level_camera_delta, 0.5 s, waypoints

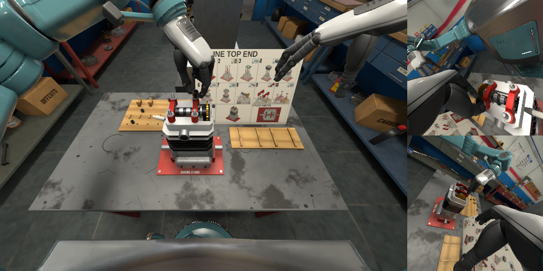R 217 167 251, 0 100 0, -86 0 50, 96, tips 16 -12 123, 21 105 124, 4 106 126. L -19 210 281, 0 100 0, -84 0 55, 8, tips 16 -30 125, 16 -62 125, 7 -45 62. Base. Head 0 55. Camera 496, 0 82 57, 100 0 0

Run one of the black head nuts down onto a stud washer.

R500500500500500500499t500500501i500501500m500500500 L497499516500472500501t499501499i499499500m500502509 B500500500 E499500
